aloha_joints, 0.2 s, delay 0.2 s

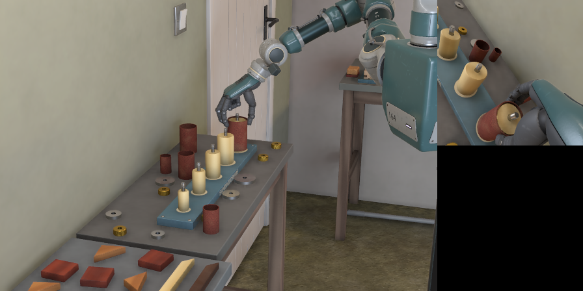R joints 52 120 -77 116 96 -26 3, 335 -507 106, 0 1 -100, 100 -10 0, 51, tips 15 14 124, 24 80 125, 7 81 125, -10 43 56, -22 41 51. Torso joints 666. Base. Camera 896 1414 752, -24 -91 -34, -97 25 0
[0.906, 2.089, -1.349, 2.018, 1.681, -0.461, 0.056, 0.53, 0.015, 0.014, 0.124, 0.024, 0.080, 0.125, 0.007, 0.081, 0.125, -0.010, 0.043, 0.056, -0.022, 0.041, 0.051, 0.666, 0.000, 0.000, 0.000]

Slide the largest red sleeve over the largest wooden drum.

[0.900, 2.082, -1.360, 2.014, 1.668, -0.449, 0.063, 0.38, 0.015, 0.023, 0.123, 0.024, 0.075, 0.125, 0.006, 0.076, 0.125, -0.010, 0.042, 0.056, -0.022, 0.041, 0.051, 0.666, 0.000, 0.000, 0.000]
